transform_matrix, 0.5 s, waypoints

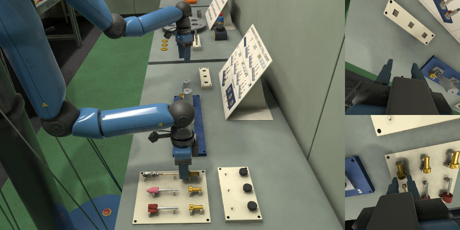R 415 -262 39, 0 0 -100, -26 -97 0, 26. L 600 356 143, 0 0 -100, 13 -99 0, 52. Base. Camera 257 -886 707, 17 80 -57, 97 -24 -5
right matrix: 0.966 -0.257 0.003 0.415 -0.257 -0.966 0.001 -0.262 0.003 -0.002 -1.000 0.039; gripper: 0.026
left matrix: 0.992 0.130 0.002 0.600 0.130 -0.992 -0.004 0.356 0.002 0.004 -1.000 0.143; gripper: 0.052
base: 0.000 0.000 0.000

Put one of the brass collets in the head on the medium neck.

right matrix: 0.966 -0.259 0.004 0.415 -0.259 -0.966 0.001 -0.262 0.003 -0.001 -1.000 0.033
left matrix: 0.992 0.130 0.001 0.601 0.130 -0.992 -0.004 0.356 0.001 0.004 -1.000 0.142
